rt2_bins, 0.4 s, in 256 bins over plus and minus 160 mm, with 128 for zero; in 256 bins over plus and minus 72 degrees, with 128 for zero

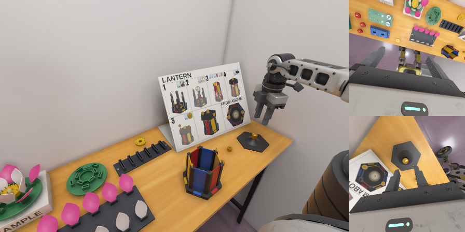R 302 -644 125, 0 0 -100, -87 49 0, 38. L 400 140 469, 0 0 -100, 0 -100 0, 110. Base. Camera 109 -56 481, 65 -52 -55, -63 -78 0

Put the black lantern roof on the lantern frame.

0 128 124 91 128 128 128 167 128 128 128 128 128 128 0 128 128 128
